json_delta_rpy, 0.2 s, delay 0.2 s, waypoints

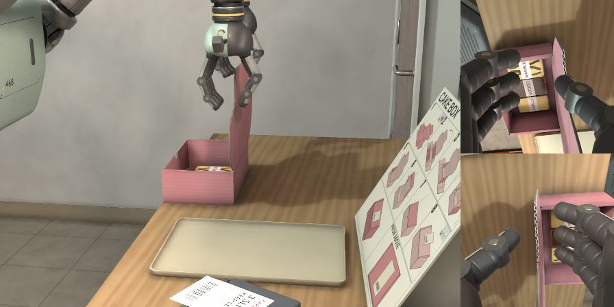R 637 -148 234, 1 -1 -100, -100 -1 -1, 31, tips 0 -25 145, 23 24 147, 0 23 146, -23 24 147. L 609 152 237, 0 1 -100, 97 -23 0, 32, tips 0 26 145, 23 -24 146, 0 -24 146, -23 -23 146. Base. Camera 827 -1345 508, -15 94 -30, 99 15 -2

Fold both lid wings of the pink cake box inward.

{"right": {"position": {"x": -0.1, "y": -0.2, "z": 0.1}, "rotation": {"roll": 0.2, "pitch": -0.1, "yaw": -0.2}, "grip": 0.24, "thumb": {"thumb_x": 0.0, "thumb_y": 0.0, "thumb_z": 0.4}, "index": {"index_x": 0.0, "index_y": 0.6, "index_z": 0.1}, "middle": {"middle_x": 0.0, "middle_y": 0.1, "middle_z": 0.1}, "ring": {"ring_x": 0.0, "ring_y": -0.1, "ring_z": -0.3}}, "left": {"position": {"x": 29.2, "y": -9.8, "z": -2.1}, "rotation": {"roll": 0.1, "pitch": -0.4, "yaw": 13.1}, "thumb": {"thumb_x": 0.0, "thumb_y": 0.2, "thumb_z": -0.7}, "index": {"index_x": 0.0, "index_y": 0.2, "index_z": 0.0}, "middle": {"middle_x": 0.0, "middle_y": -0.7, "middle_z": 0.0}, "ring": {"ring_x": 0.0, "ring_y": -0.1, "ring_z": 0.1}}, "base": {"forward": 0.2, "left": -0.3, "turn_left": 0.0}}
